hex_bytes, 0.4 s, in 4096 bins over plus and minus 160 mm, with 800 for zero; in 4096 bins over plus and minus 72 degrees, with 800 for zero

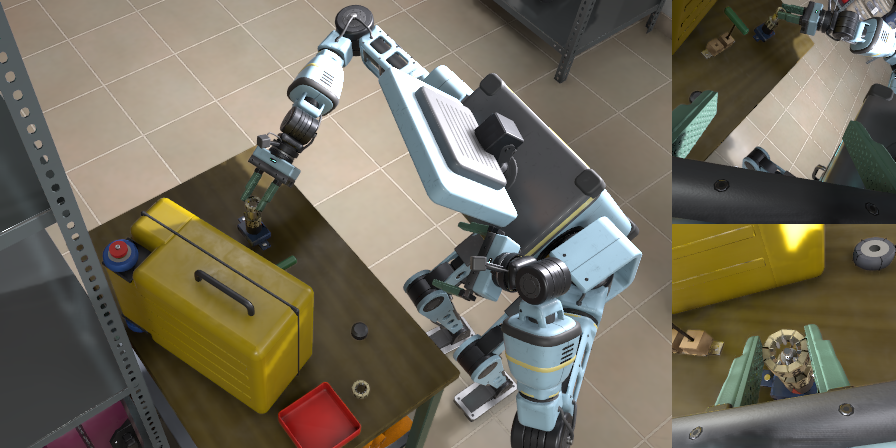R -139 1505 1127, -50 53 -68, -80 0 59, 36. L 267 1253 821, -60 55 58, 40 -42 81, 110. Base. Camera 1630, 3 82 58, 100 -4 0

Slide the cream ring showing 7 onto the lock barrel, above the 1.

7AF803860800800800B92800800800800800800000800800800
